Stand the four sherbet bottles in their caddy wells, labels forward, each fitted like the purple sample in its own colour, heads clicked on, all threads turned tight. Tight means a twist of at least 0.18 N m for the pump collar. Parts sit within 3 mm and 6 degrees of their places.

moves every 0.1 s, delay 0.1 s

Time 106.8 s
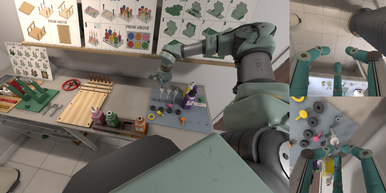C550 R530622381504598521514479597020t500482647i515509647m485509647e587537341 L379526240500600500588500548040t500528646i524486646m476486646e392490175 E475550

hold
R500502499499500500500
R500506500497500501500
R500513500494500501500
R501517501491500502500
R501517500492500502500
R501513500494500502500
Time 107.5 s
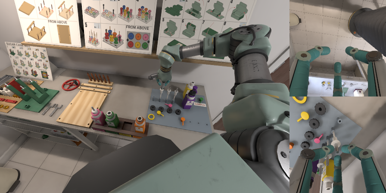C550 R530627381503599513514487598020t500482647i515509647m485509647e584541342 L379526240500600500588500548040t500528646i524486646m476486646e392490175 E475550

hold
R501502499
hold
Rt500505500i496498500m504498500
Ri495497500m505497500
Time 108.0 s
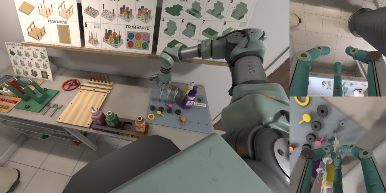C550 R530630381501600509514491599020t500482647i515509647m485509647e584542343 L379525240500600500588500548040t500528646i524486646m476486646e392490175 E475550

Rt500505500m505497500
Rt500505500i495497500m505497500
Rt500505500i495497500m505497500
Rt500505500i495497500m505497500
Rt500503498i495497497m505497497
